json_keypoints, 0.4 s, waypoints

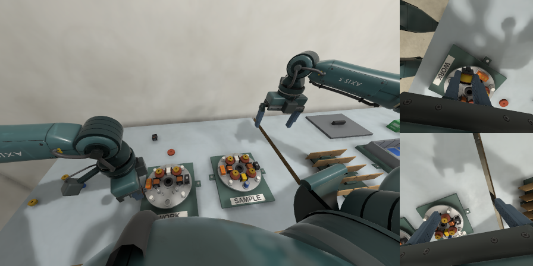R 380 -432 976, 1 1 -100, -36 -93 -1, 110. L 325 75 920, -1 1 -100, 99 11 -1, 23. Base. Camera 107 -30 1295, 69 -26 -68, -35 -94 0
{"right": {"points": [378.8, -432.7, 1096.2, 403.1, -371.0, 977.0, 356.0, -492.2, 975.5]}, "left": {"points": [325.5, 74.2, 1040.2, 346.1, 77.5, 920.1, 303.3, 72.9, 920.4]}, "base": [0.0, 0.0, 0.000]}

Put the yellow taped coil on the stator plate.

{"right": {"points": [378.5, -433.0, 1096.3, 402.9, -371.1, 977.2, 355.8, -492.3, 975.6]}, "left": {"points": [326.2, 5.4, 1025.1, 343.3, 2.1, 904.9, 307.4, 9.7, 905.2]}, "base": [0.0, 0.1, 0.000]}
